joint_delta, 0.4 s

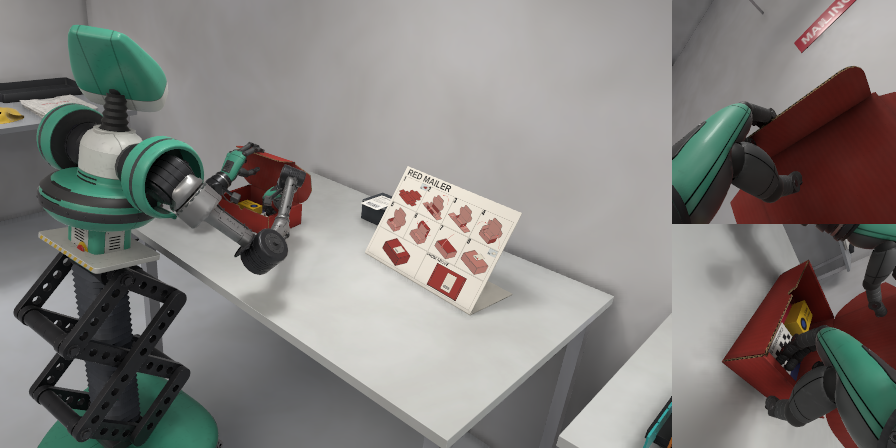R joints 42 38 -31 102 71 -73 -63, 537 -125 59, 38 1 -93, -1 100 1, 41, tips 15 19 124, 24 74 125, 7 75 125, -10 40 66, -21 39 59. L joints 57 29 -81 106 -67 -79 98, 574 16 205, 99 2 -16, -16 -2 -99, 48, tips 15 -19 124, 25 -82 126, 7 -82 126, -10 -39 65, -21 -39 59. Torso joints 220. Base. Camera -749 -1347 858, 72 55 -42, 63 -77 6

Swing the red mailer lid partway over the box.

R542501509516514456536500t500500500i501500500m500500500r500500500l500500499 L490582513629586510465479t500500500i498519497m499515497r500498502l500500500 B500500500
